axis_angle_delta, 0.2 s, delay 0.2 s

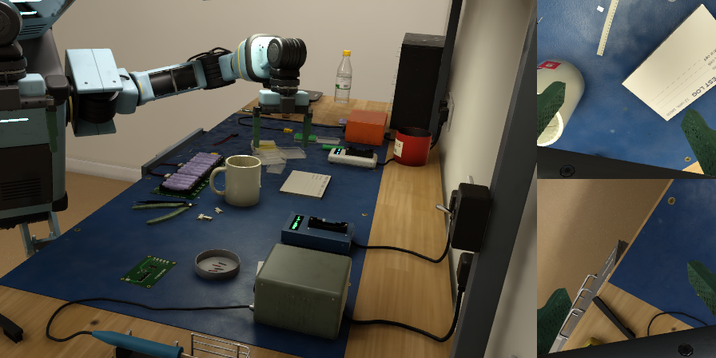R 430 42 199, 0 0 -100, 0 100 0, 110. L 351 619 122, 7 -4 -100, 28 96 -2, 110. Camera 1350 3 503, -80 47 -38, 49 87 6

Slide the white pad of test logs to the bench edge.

right position: 0.0 0.0 0.0
left position: 0.0 2.9 -2.6; rotation: 0.06 0.06 -1.00 8.6
